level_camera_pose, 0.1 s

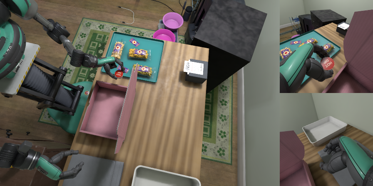R -237 658 -52, 62 71 34, 48 -1 -88, 34, tips 15 22 125, 21 71 125, 4 71 125, -12 72 122, -28 74 109. L -101 737 363, 50 76 -42, -65 1 -76, 38, tips 15 -21 124, 23 -74 126, 6 -73 125, -10 -43 56, -22 -42 51. Base. Camera 1703, 2 95 33, 100 -2 0
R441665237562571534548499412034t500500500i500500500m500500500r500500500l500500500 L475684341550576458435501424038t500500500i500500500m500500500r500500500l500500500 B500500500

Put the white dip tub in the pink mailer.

R441665237562571534548499412035 L477685327551576459437500422023t501490498i500505499m500506499l501501501
